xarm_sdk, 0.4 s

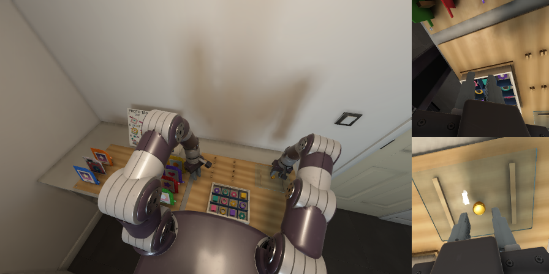R 511 -322 905, 1 0 -100, 0 -100 0, 38. L 348 141 1006, -21 -12 -97, 84 -52 -12, 20. Base. Camera 20 16 1708, 65 14 -74, 21 -98 0
right.set_servo_cartesian([511.3, -322.4, 904.9, -179.9, -0.3, -0.2])
right.set_gripper_position(339)
left.set_servo_cartesian([348.2, 140.7, 1005.7, -173.2, 12.1, 59.6])
left.set_gripper_position(179)
base.move(0.0, 0.0, 0.0)

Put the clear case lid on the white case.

right.set_servo_cartesian([511.8, -322.3, 904.8, -179.9, -0.4, -0.3])
left.set_servo_cartesian([374.1, 216.0, 1020.5, -178.1, 3.1, 44.9])
base.move(0.0, -0.1, 0.0)
